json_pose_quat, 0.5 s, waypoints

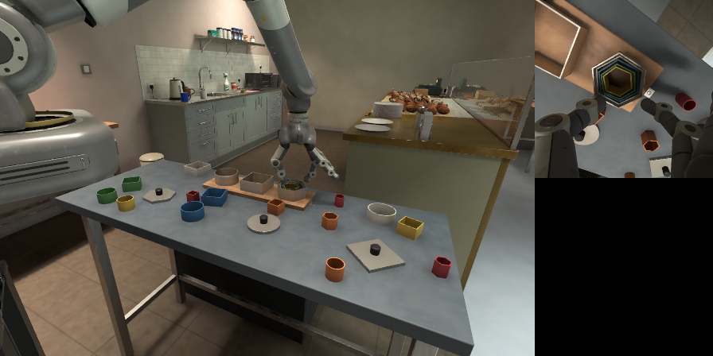R 673 24 944, 0 -1 -100, 79 -61 1, 52, tips 0 -39 176, 30 123 158, 0 36 178, -30 121 160. Base. Camera 77 -549 1271, 59 71 -38, 77 -64 0
{"arm": {"position": [0.673, 0.024, 0.944], "rotation": [0.006, 0.897, 0.442, 0.000], "gripper": 0.052, "thumb": [0.000, -0.039, 0.176], "index": [0.030, 0.123, 0.158], "middle": [0.000, 0.036, 0.178], "ring": [-0.030, 0.121, 0.160]}, "base": [0.000, 0.000, 0.000]}

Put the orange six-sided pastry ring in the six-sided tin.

{"arm": {"position": [0.645, -0.136, 0.929], "rotation": [-0.002, 0.980, 0.198, -0.003], "thumb": [0.000, -0.040, 0.176], "index": [0.030, 0.125, 0.157], "middle": [0.000, 0.037, 0.178], "ring": [-0.030, 0.125, 0.156]}}
